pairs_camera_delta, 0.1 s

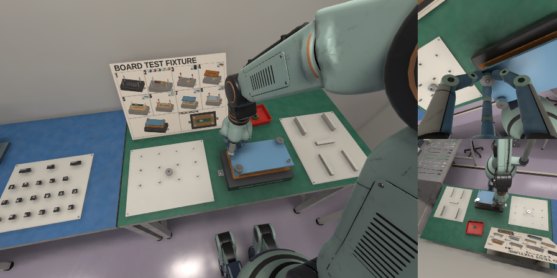R 83 26 620, 0 57 82, 70 59 -41, 20, tips 0 -18 146, 16 9 146, -16 9 146. Base. Head -10 56. Camera 643, 0 -56 -83

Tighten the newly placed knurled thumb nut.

position x=+1 y=-1 z=-1 rotation rx=+0.0 ry=-3.4 rz=-5.0 grip=-5 thumb thumb_x=+0 thumb_y=-1 thumb_z=+0 index index_x=+1 index_y=+0 index_z=+0 middle middle_x=-1 middle_y=+0 middle_z=+0 | base forward=+0 left=+0 turn_left=+0.0
